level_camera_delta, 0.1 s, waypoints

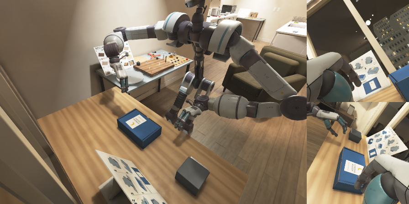R -185 541 841, -1 100 0, 44 0 -90, 40, tips 21 28 153, 30 88 155, 6 88 154. L 180 645 591, -52 65 -55, 39 75 53, 40, tips 22 -28 153, 30 -89 154, 6 -88 154. Base. Camera 751, 2 62 79, 100 -4 0

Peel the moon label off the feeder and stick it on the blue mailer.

done
